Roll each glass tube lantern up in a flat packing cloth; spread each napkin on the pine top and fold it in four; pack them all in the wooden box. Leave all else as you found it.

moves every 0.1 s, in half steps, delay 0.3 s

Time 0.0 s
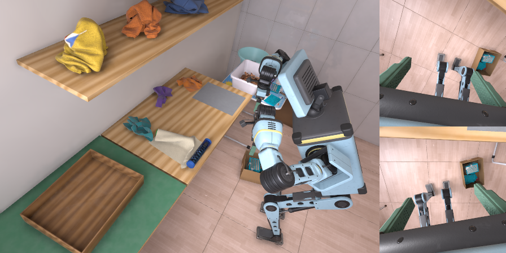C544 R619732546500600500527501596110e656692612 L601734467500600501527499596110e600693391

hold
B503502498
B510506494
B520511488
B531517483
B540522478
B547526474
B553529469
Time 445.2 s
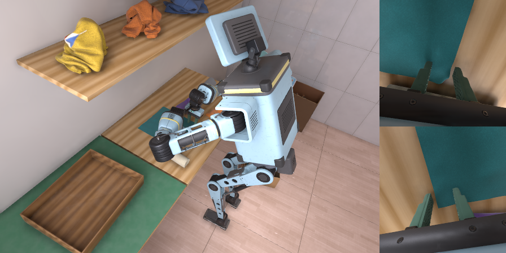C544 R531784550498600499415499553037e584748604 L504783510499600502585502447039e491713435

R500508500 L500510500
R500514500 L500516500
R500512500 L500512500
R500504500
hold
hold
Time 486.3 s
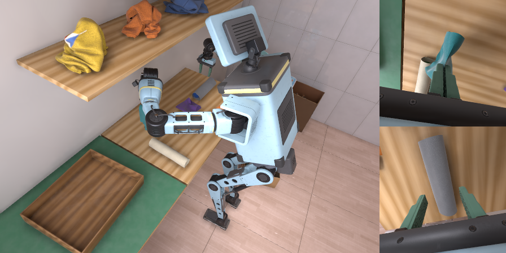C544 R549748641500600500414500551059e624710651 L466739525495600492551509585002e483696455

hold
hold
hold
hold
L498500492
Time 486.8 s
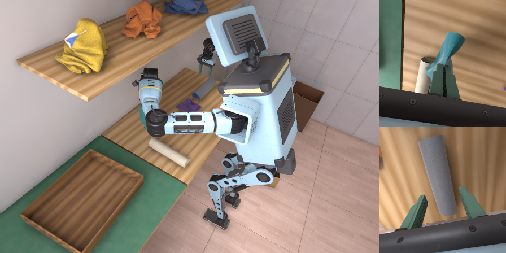C544 R549748641500600500414500551059e624710651 L466739525495600492551509585002e483696455

L494500483
L491498472499500502500
L489496461e503490467
L484496449497498501500e506488459
L480496437497498501500
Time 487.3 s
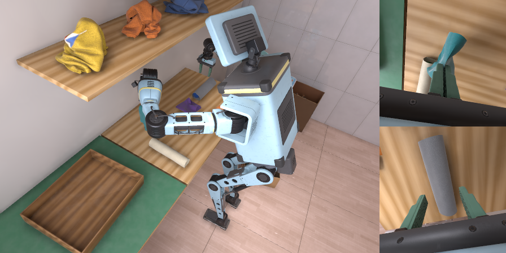C544 R549748641500600500414500551059e624710651 L465739523495600492551510585002e484696453

L478494431499498502500
L479494427498498503500
L479494427496498502500
L478494428497498501500
L478494428497498501500
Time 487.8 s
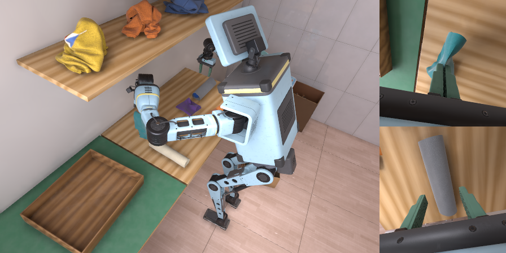C544 R549748641500600500414500551059e624710651 L460737507493599490550512586002e486694441

L479496427496498502500
L479496427
L478494428499498502500
L476494427498498503500e525486454
L478494428496498502500
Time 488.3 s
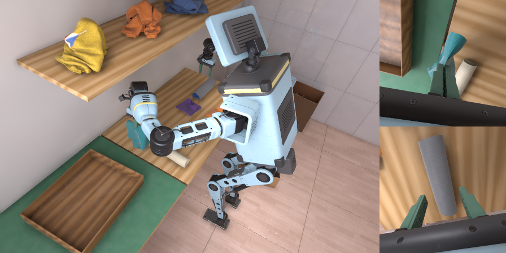C544 R549748641500600500414500551059e624710651 L454736487491599488548515586002e491693426

L478494428
L479494427499498502500
L479496427498498503500
L479494427496498502500
L478496428496498502500
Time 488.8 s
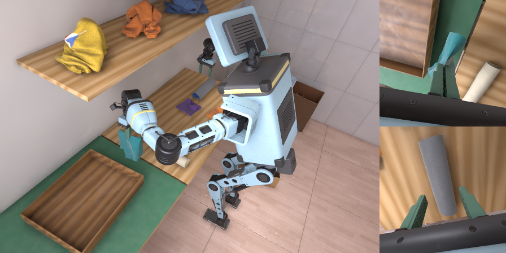C544 R549748641500600500414500551059e624710651 L447735468490599486546517587002e497691415

L478496428
L476500427498498503500
L478502428496498502500
L476506427
L475506429496500502500
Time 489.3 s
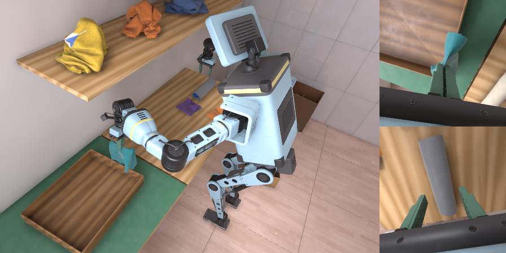C544 R549748641500600500414500551059e624710651 L441734448488598484545520587002e504690406

L477508430495500504500
L476510427493500503500
L476510427
L475508429496500502500
L476508427495500504500
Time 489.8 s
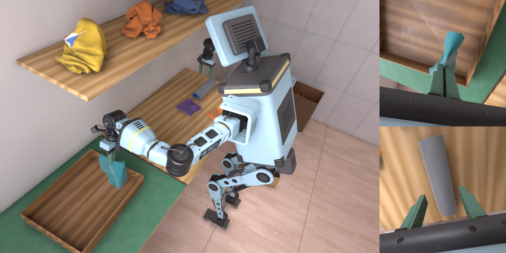C544 R549748641500600500414500551059e624710651 L434736428486597480544524587002e509690401

L476510427493500503500
L475510429495500501500
L475510429496500502500
L477510430495500504500
L478508436e495496504
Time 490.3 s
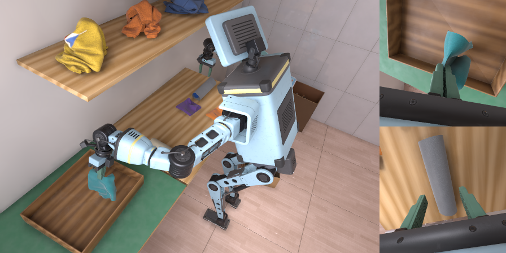C544 R549748641500600500414500551059e624710651 L427738409484596476543529586002e510690400

L481506446496500502500
L485504456496500502500
L489506468
L493502480497500501500
L496502491
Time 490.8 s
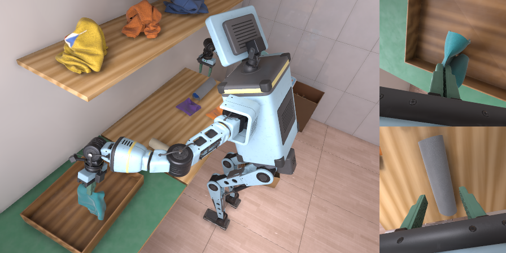C544 R549748641500600500414500551059e624710651 L421740392482595473542532585002e508690402

L499500497
hold
hold
hold
hold
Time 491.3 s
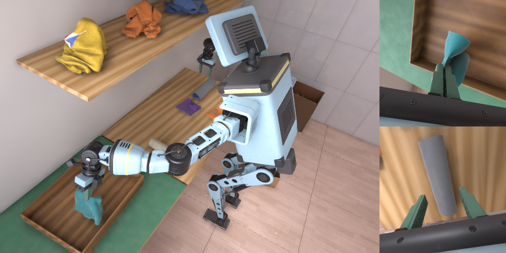C544 R549748641500600500414500551059e624710651 L420741388482594471542534584002e507691403

hold
hold
hold
hold
hold
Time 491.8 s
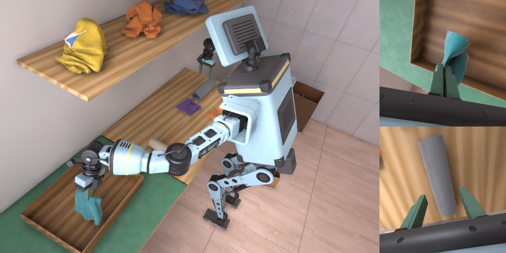C544 R549748641500600500414500551059e624710651 L420741388482594471542534584002e507691403

hold
hold
hold
hold
hold
L498504499
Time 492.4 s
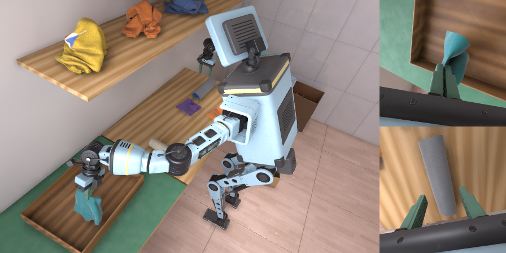C544 R549748641500600500414500551059e624710651 L420741388482594471542534584002e507691403

L498506496
L496512495497500501500
L497516493
L496520491496500502500
L496522488496500502500
L496524488496500502500
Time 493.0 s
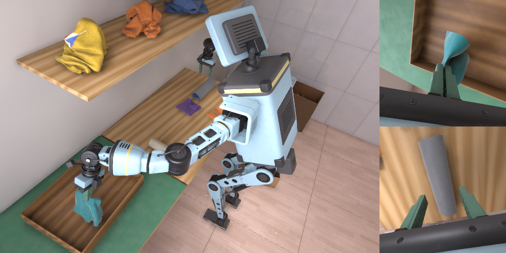C544 R549748641500600500414500551059e624710651 L419742387482594471542534584002e507691403

L495526490496500502500
L498526492496500502500
L498524496
L501524503
L505526510
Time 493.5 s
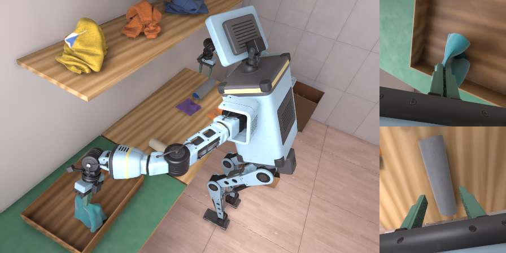C544 R549748641500600500414500551059e624710651 L418749385480592468541538583002e506693404

L509526517501500498500
L509524520502500497500
L510524522504500498500
L513526522504500498500
L513526522504500498500
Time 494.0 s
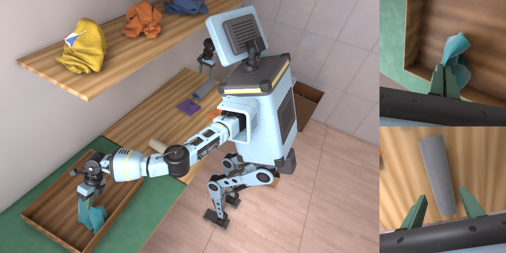C544 R549748641500600500414500551059e624710651 L419756386480592467541539583002e507694404

L510524522505500496500
L510524522
L510526522504500498500
L513526522504500498500
L512526523504498498500
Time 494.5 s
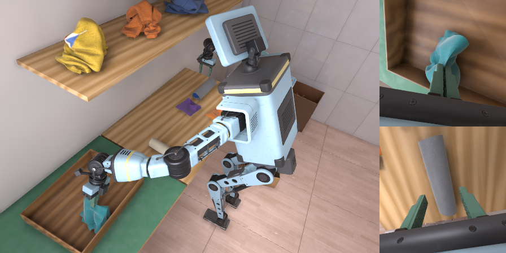C544 R549748641500600500414500551059e624710651 L422763392482594470542535584002e507696403

L512524523504498498500
L512526523504500498500
L510526522504500498500
L510526522504500498500
L512524523502500497500
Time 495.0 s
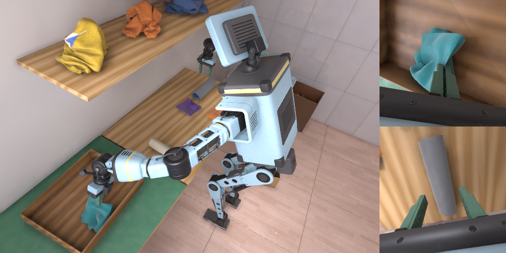C544 R549748641500600500414500551059e624710651 L425769398485595473542531585002e507697403

L512524523502500497500
L511522521504500498500
L509520517504500498500
L505514510
L503508507
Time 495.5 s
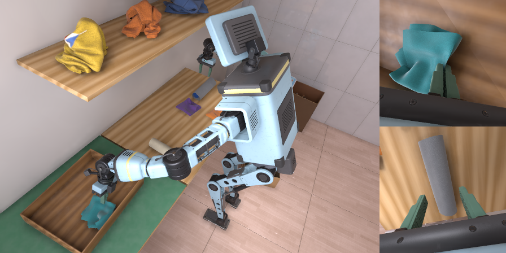C544 R549748641500600500414500551059e624710651 L428777405487596476543527586002e507699404

L501504503
hold
L500500500
hold
L500500500501500498506
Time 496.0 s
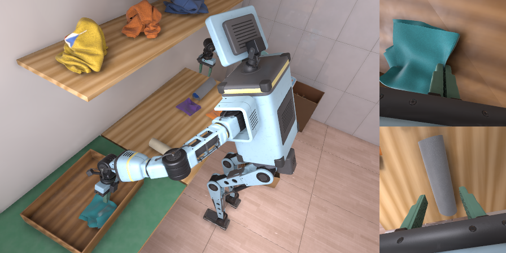C544 R549748641500600500414500551059e624710651 L429780407488597477543526586002e507700404

L502500501
L502500504503500499513
L501500505503500499500
L503500507504500498511
L503500507504500498500
L503500507504500498506
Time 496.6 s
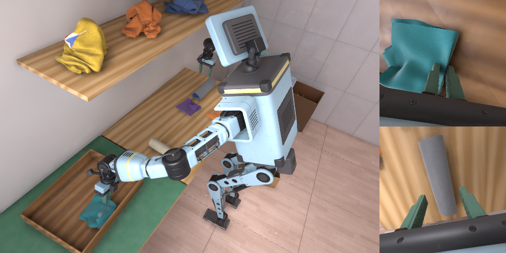C544 R549748641500600500414500551059e624710651 L430780408489597478544524587019e507700404

L505494508
L504486509503500499500
L503476511
L503470514
L502464513
